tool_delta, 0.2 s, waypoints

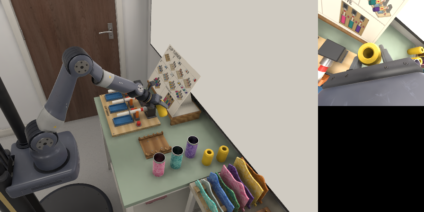R 56 825 963, 65 71 27, 74 -53 -41, 49. Base. Camera 977, 3 65 76, 100 -5 0

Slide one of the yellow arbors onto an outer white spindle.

R526422445500499447490 B500500500
